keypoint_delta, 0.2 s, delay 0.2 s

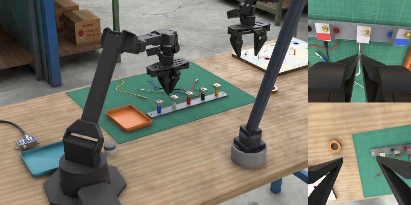R 317 657 1656, -1 100 -3, -90 -2 -43, 66. L 43 770 1593, 0 100 1, -85 0 -52, 4. Camera 818, 0 45 89, 100 1 0

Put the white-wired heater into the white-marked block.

R500500500499500500499500500 L502501497505499502497499497
